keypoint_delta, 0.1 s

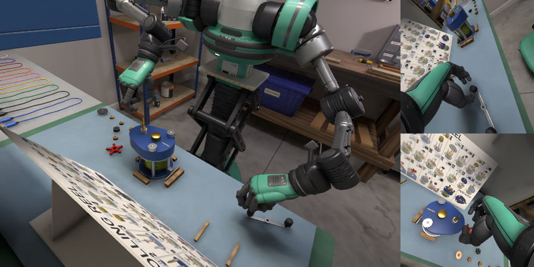R -131 319 510, 9 99 -6, -57 0 -82, 18, tips 17 23 106, 17 70 108, 7 43 74, -10 40 66, -21 40 59. L 203 456 312, -2 100 -2, 97 2 -25, 32, tips 15 -23 124, 24 -70 125, 6 -70 125, -10 -40 66, -21 -39 60. Base. Camera 525, 8 60 79, 99 -12 0

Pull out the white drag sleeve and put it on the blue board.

R505513487501500502496499494t500500500m500500500r500500500l500500499 L500500501495499501504500498t500500500i500501500m500499500r500500499l500500500 B500500500
